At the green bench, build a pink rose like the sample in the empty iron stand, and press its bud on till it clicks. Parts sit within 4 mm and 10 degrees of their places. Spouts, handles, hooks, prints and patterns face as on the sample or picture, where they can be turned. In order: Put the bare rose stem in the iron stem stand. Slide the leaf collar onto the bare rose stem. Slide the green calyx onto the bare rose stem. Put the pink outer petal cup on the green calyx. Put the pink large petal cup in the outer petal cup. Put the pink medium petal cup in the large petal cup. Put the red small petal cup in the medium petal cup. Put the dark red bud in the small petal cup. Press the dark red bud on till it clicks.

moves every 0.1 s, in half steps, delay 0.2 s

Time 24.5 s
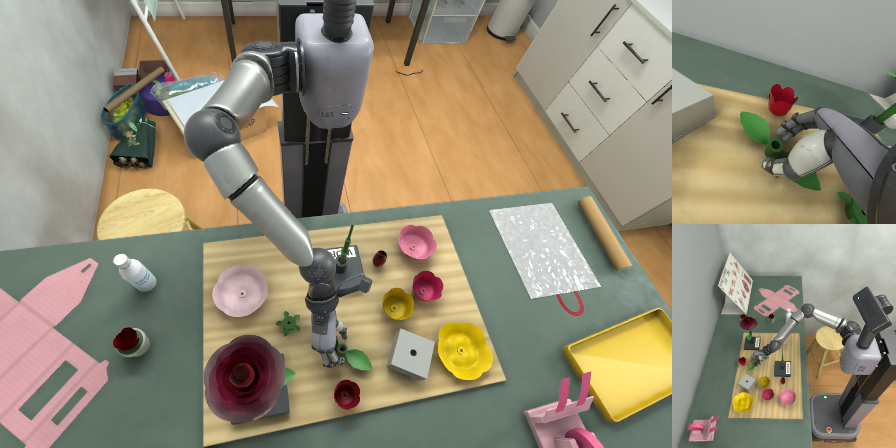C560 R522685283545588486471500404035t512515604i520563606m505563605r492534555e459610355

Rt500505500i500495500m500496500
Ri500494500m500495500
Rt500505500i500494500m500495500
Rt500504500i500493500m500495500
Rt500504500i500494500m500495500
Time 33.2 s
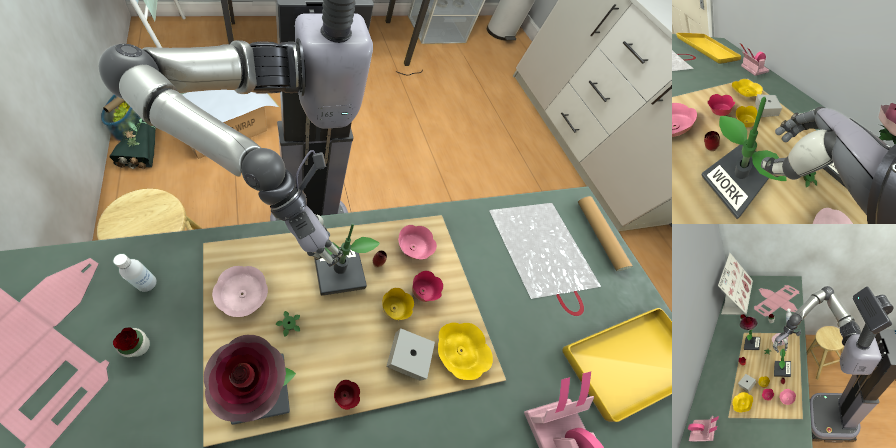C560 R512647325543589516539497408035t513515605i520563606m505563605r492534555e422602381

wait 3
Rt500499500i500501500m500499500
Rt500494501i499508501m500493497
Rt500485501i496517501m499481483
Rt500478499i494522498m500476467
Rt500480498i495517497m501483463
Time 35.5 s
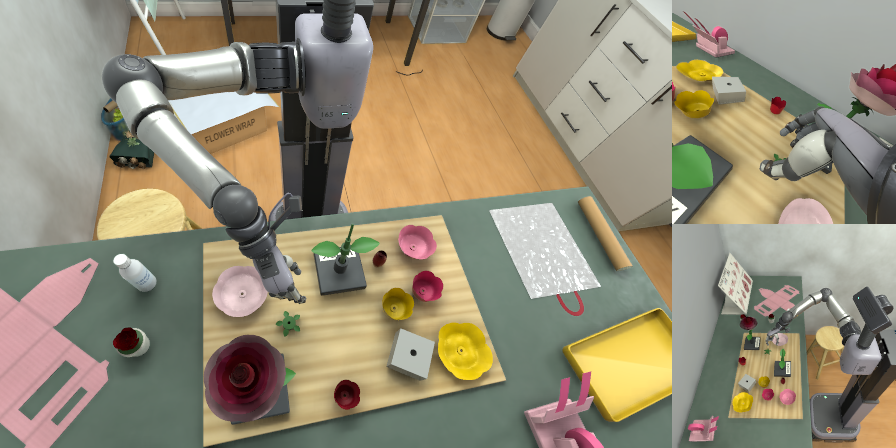C560 R495660304542590508519500402025t513513604i513566605m505536561r492534555e423606377

R478560473499516502500
R488536485
hold
R498506499499502502500
hold
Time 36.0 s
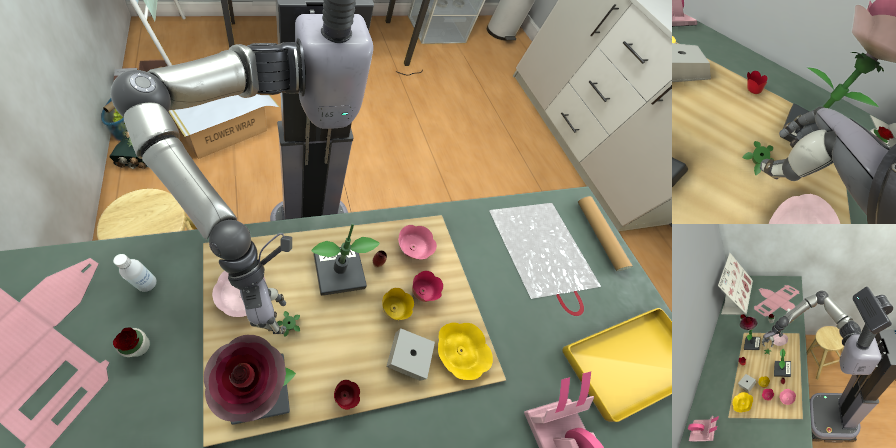C560 R489674296541591503507500400026t513513604i513566605m505537562r492534555e426609373

R502498501
hold
hold
hold
R506508502
R511518504
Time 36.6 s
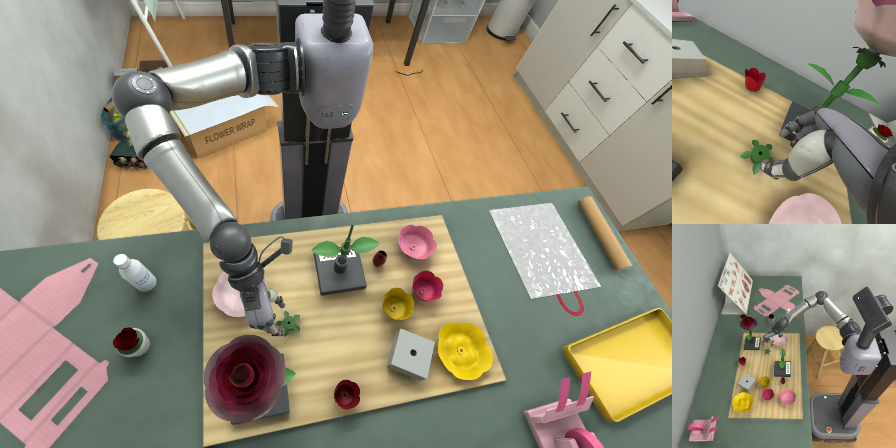C560 R489675296540591503506500400026t513513604i513566605m505537562r492534555e426608373

R516532503
R520538503
R520540503
R518536504
R516530503
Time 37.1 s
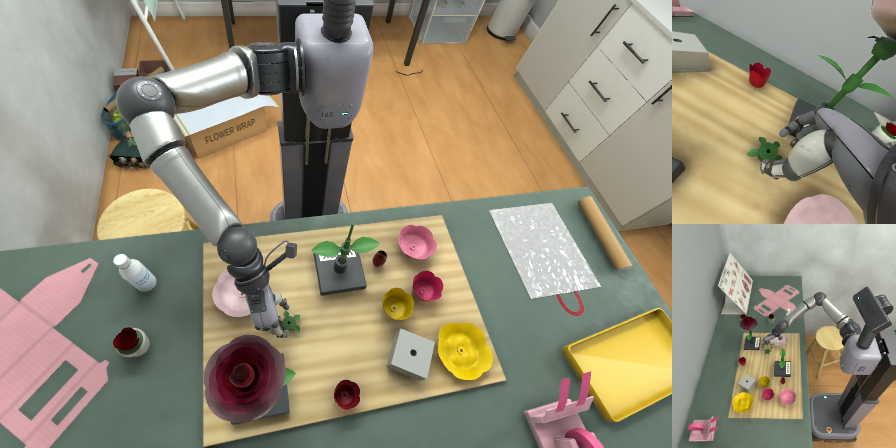C560 R492681296540591503506500400026t513513604i513566605m505537562r492534555e429610370

R512522502
R509514503
hold
hold
R502498501t500504500i500496500
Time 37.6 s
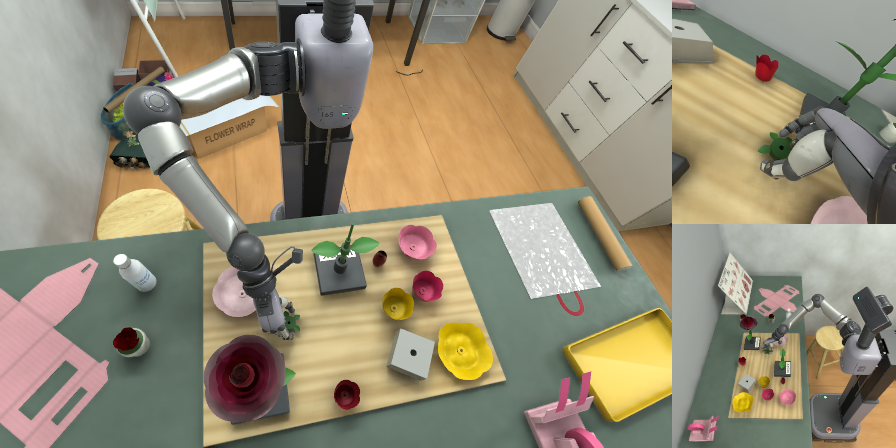C560 R494686296540591503506500400026t513513604i513566605m505537562r492534555e430612368

Rt500505500i500495500
Rt500505500
Rt500504500i500496500
Rt500504500i500496500
Rt500504500i500496500
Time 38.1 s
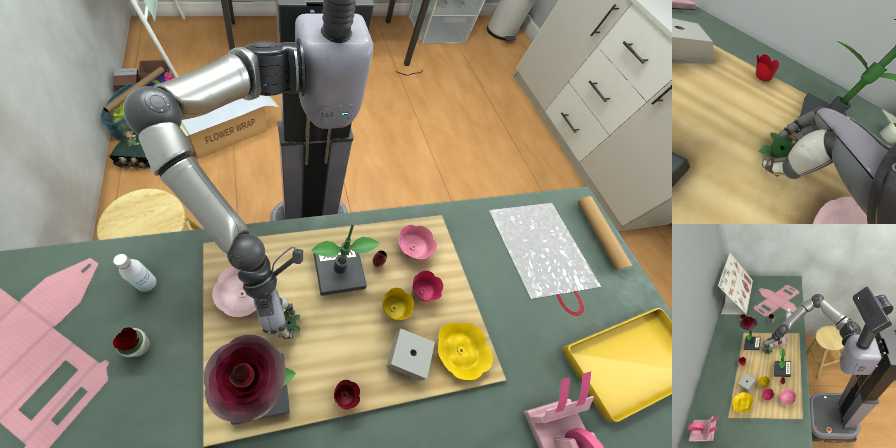C560 R494686296540591503506500400018t513518605i513561605m505537562r492534555e431612368

Rt500504500i500496500
Rt500504500i500496500
Rt500500499i499500500
Rt500504499i500496499m500500499r500500499
Rt500505499i500495499m500500497r500500498
Ri501495499r500500497
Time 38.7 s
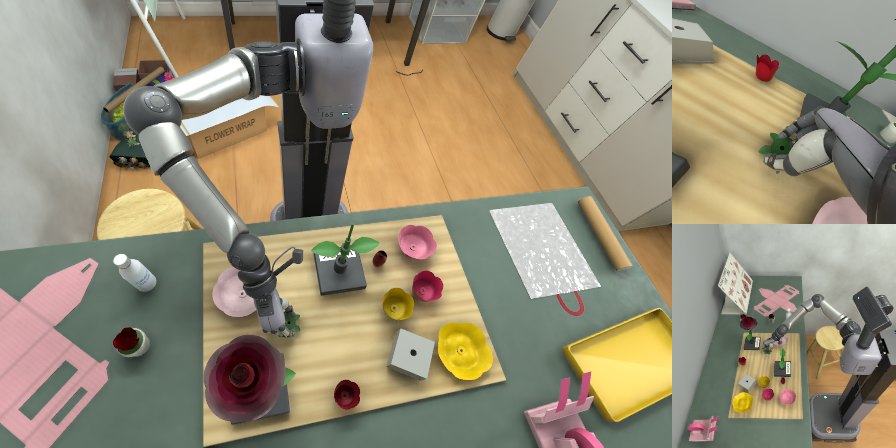C560 R494686296540591503506500400013t513521605i513558606m505537562r492534555e431612368

Rm500500497
Rt500505499i501495499m500500497r500500498
Rr500501498
hold
hold
R501486503
